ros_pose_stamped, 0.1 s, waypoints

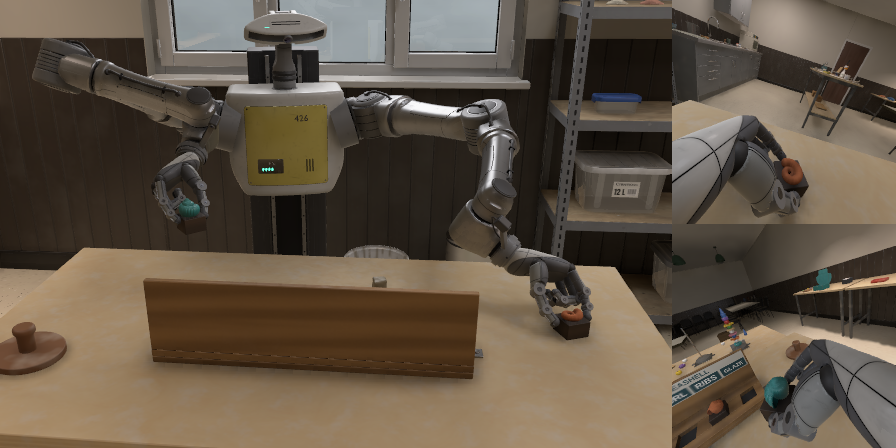R 617 -201 161, 67 37 -65, 48 -88 0, 25, tips 14 21 134, 16 75 136, 7 49 68, -11 47 60. L 852 479 31, 76 16 -63, 20 -98 0, 30, tips 13 -18 134, 16 -81 136, 7 -47 80, -11 -43 71. Base. Camera 1836 -20 601, -93 8 -36, 9 100 -1
right_pose: {position: {x: 0.6166, y: -0.2014, z: 0.1609}, orientation: {x: -0.879, y: -0.227, z: -0.407, w: 0.104}}
right_gripper: {position: 0.0253}
right_thumb: {thumb_x: 0.0137, thumb_y: 0.0207, thumb_z: 0.1338}
right_index: {index_x: 0.0164, index_y: 0.0755, index_z: 0.1356}
right_middle: {middle_x: 0.0071, middle_y: 0.0488, middle_z: 0.0675}
right_ring: {ring_x: -0.0108, ring_y: 0.0468, ring_z: 0.0604}
left_pose: {position: {x: 0.8516, y: 0.4789, z: 0.0306}, orientation: {x: -0.899, y: -0.094, z: -0.426, w: 0.042}}
left_gripper: {position: 0.0300}
left_thumb: {thumb_x: 0.0132, thumb_y: -0.0179, thumb_z: 0.1340}
left_index: {index_x: 0.0159, index_y: -0.0812, index_z: 0.1356}
left_middle: {middle_x: 0.0067, middle_y: -0.0470, middle_z: 0.0797}
left_ring: {ring_x: -0.0108, ring_y: -0.0434, ring_z: 0.0711}
base: {forward: 0.0000, left: 0.0000, turn_left: 0.000}

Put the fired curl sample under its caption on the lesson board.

right_pose: {position: {x: 0.6159, y: -0.2015, z: 0.1615}, orientation: {x: -0.877, y: -0.231, z: -0.407, w: 0.107}}
right_gripper: {position: 0.0101}
right_thumb: {thumb_x: 0.0132, thumb_y: 0.0368, thumb_z: 0.1308}
right_index: {index_x: 0.0189, index_y: 0.0595, index_z: 0.1314}
right_middle: {middle_x: 0.0071, middle_y: 0.0475, middle_z: 0.0686}
right_ring: {ring_x: -0.0108, ring_y: 0.0461, ring_z: 0.0607}
left_pose: {position: {x: 0.8550, y: 0.4799, z: 0.0287}, orientation: {x: -0.898, y: -0.093, z: -0.428, w: 0.043}}
left_gripper: {position: 0.0216}
left_thumb: {thumb_x: 0.0142, thumb_y: -0.0248, thumb_z: 0.1340}
left_index: {index_x: 0.0158, index_y: -0.0761, index_z: 0.1356}
left_middle: {middle_x: 0.0067, middle_y: -0.0477, middle_z: 0.0781}
left_ring: {ring_x: -0.0109, ring_y: -0.0441, ring_z: 0.0706}
base: {forward: -0.0001, left: -0.0003, turn_left: 0.000}
